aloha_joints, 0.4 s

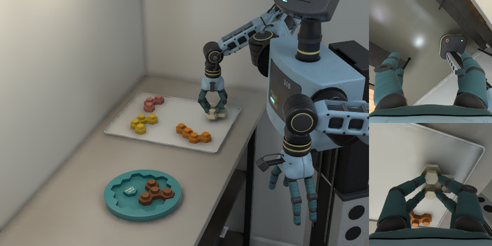R joints 78 138 -110 127 -101 62 12, 145 -511 49, 0 0 -100, -93 37 0, 21, tips 18 -16 130, 19 21 131, -19 19 131, -19 -20 131. L joints 48 123 -28 128 -58 95 -72, 278 401 319, 0 0 -100, 0 -100 0, 112, tips 19 66 131, 19 -66 131, -19 -66 131, -19 66 131. Torso joints 780. Base. Camera 819 1384 1174, -24 -82 -51, -96 29 -1
[0.838, 2.145, -0.492, 2.232, -1.014, 1.656, -1.250, 1.00, 0.019, 0.066, 0.131, 0.019, -0.066, 0.131, -0.019, -0.066, 0.131, -0.019, 0.066, 0.131, 1.361, 2.405, -1.927, 2.223, -1.756, 1.082, 0.215, 0.19, 0.018, -0.016, 0.130, 0.019, 0.021, 0.131, -0.019, 0.019, 0.131, -0.019, -0.020, 0.131, 0.780, 0.000, 0.000, 0.000]

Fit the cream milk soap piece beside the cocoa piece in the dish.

[0.837, 2.143, -0.493, 2.233, -1.015, 1.655, -1.249, 1.00, 0.019, 0.066, 0.131, 0.019, -0.066, 0.131, -0.019, -0.066, 0.131, -0.019, 0.066, 0.131, 1.393, 2.287, -1.780, 2.355, -1.735, 1.244, 0.557, 0.06, 0.018, -0.009, 0.128, 0.019, 0.009, 0.127, -0.019, 0.006, 0.126, -0.019, -0.006, 0.127, 0.781, 0.000, 0.000, 0.000]
